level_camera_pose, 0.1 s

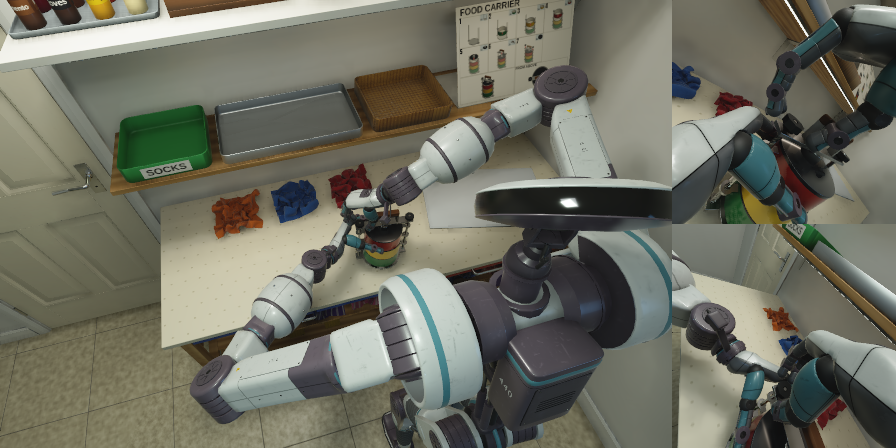R 53 1015 728, 2 100 1, -86 1 51, 41, tips 21 27 153, 33 89 154, 9 88 155. L 105 1101 741, 96 26 14, 14 0 -99, 115, tips 21 10 153, 30 -127 155, 6 -125 155. Base. Camera 2036, -2 81 58, 100 2 0
R513754432502600501414501551041t500500500i500500500m500500500 L526775435596526514514500401115t500500500i500500500m500500500 B500500500

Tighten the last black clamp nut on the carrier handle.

R513754432500600500412501548032t500505500i500497500m500496500 L526775435596526513514500401101t499474504i500509503m500513500
